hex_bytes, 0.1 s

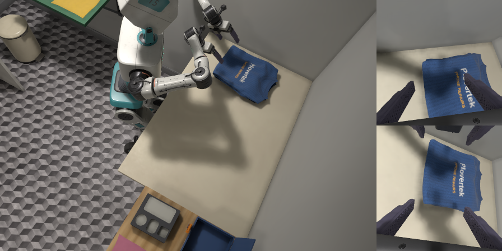R 276 1423 1055, 57 82 4, 71 -47 -53, 113. L 380 1423 1210, 57 82 4, 71 -47 -53, 113. Base. Camera 2405, 8 91 40, 100 -9 0

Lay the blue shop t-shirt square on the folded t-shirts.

80085B79880380B7FC15280C85C796800800800156800800800
